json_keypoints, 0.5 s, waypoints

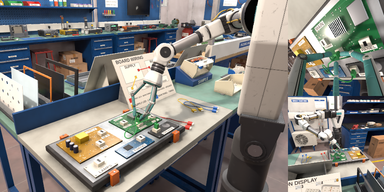R 432 -205 941, 16 44 -88, -96 -15 -25, 28, tips 0 -20 199, 18 10 200, -18 11 200. Base. Camera 58 574 1377, 39 -85 -37, -91 -42 2
{"arm": {"points": [412.5, -258.0, 1047.1, 455.2, -201.6, 947.2, 409.0, -208.8, 935.1], "thumb": [0.0, -20.4, 199.2], "index": [17.8, 10.2, 199.7], "middle": [-17.8, 10.8, 199.9]}, "base": [0.0, 0.0, 0.000]}

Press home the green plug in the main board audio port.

{"arm": {"points": [413.1, -256.8, 1032.7, 455.1, -202.4, 931.5, 408.9, -209.8, 919.8], "thumb": [0.0, -20.0, 199.1], "index": [17.7, 10.3, 199.7], "middle": [-17.7, 10.8, 199.9]}}
